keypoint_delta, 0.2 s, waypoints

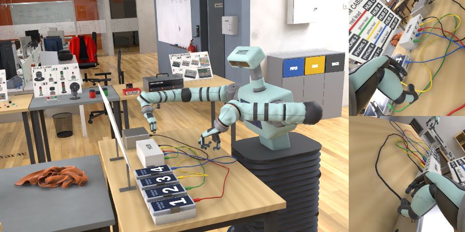R -152 644 1902, 0 100 -1, 28 -1 -96, 6, tips 14 25 91, 15 52 92, 5 36 62. L 116 564 1405, 0 100 1, 95 0 -32, 14, tips 14 -21 91, 14 -58 92, 5 -36 62. Base. Camera 696, -2 28 96, 100 5 0

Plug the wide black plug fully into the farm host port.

R501496500501501496499501505t500501500i500500500m500500500 L500500500496500502505500499t500500500i500500500m500500500 B500500500
